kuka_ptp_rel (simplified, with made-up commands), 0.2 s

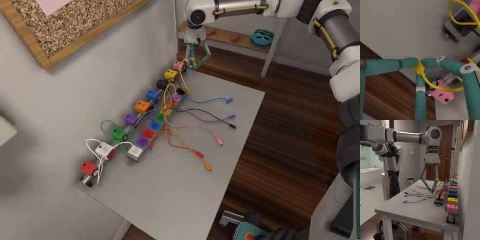R joints 118 66 -113 98 92 -88 18, 592 -483 120, 3 -10 -99, 97 22 0, 0, tips 0 -9 194, 3 5 200, -3 3 202. Torso joints 277. Base. Camera 277 201 681, 32 -53 -79, -88 -47 -4

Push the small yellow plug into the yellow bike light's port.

PTP_REL {A1 -0.62, A2 -1.57, A3 -1.47, A4 -1.66, A5 2.08, A6 -3.94, A7 -4.37}
GRIP(55.4)
SET_torso({t1 1.1})
